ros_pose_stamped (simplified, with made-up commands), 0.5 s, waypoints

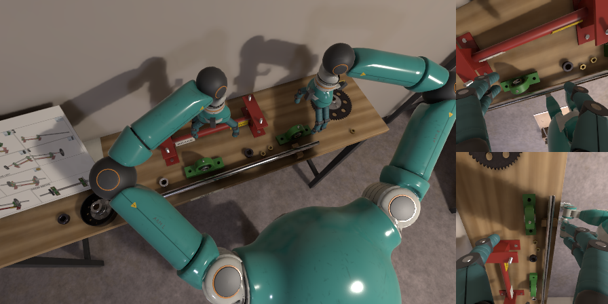R 435 -190 157, 0 3 -100, -100 -4 0, 107, tips 0 -63 146, 12 61 147, -12 61 147. L 478 112 151, 0 0 -100, -40 -92 0, 106, tips 0 62 146, 12 -61 147, -12 -61 147. Base. Camera 108 219 841, 39 -16 -91, -35 -93 1
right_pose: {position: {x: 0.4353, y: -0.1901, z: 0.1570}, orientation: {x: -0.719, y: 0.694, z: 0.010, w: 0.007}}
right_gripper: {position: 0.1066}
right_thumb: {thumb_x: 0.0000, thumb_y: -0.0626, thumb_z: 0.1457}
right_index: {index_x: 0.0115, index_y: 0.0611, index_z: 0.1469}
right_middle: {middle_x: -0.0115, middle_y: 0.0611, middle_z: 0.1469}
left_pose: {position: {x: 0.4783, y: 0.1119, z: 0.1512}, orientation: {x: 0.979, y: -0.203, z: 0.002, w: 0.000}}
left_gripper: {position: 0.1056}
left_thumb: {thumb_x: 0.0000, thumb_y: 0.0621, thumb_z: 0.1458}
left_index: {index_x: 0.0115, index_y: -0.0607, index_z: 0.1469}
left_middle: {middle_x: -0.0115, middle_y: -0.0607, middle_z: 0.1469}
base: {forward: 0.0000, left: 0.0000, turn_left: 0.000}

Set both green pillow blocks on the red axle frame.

right_pose: {position: {x: 0.4356, y: -0.1902, z: 0.1537}, orientation: {x: -0.719, y: 0.695, z: 0.011, w: 0.008}}
right_gripper: {position: 0.0749}
right_thumb: {thumb_x: 0.0000, thumb_y: -0.0500, thumb_z: 0.1458}
right_index: {index_x: 0.0115, index_y: 0.0390, index_z: 0.1468}
right_middle: {middle_x: -0.0115, middle_y: 0.0390, middle_z: 0.1468}
left_pose: {position: {x: 0.4511, y: 0.1418, z: 0.1530}, orientation: {x: 0.871, y: -0.491, z: 0.000, w: -0.001}}
left_gripper: {position: 0.0751}
left_thumb: {thumb_x: 0.0000, thumb_y: 0.0500, thumb_z: 0.1460}
left_index: {index_x: 0.0115, index_y: -0.0398, index_z: 0.1469}
left_middle: {middle_x: -0.0115, middle_y: -0.0398, middle_z: 0.1469}
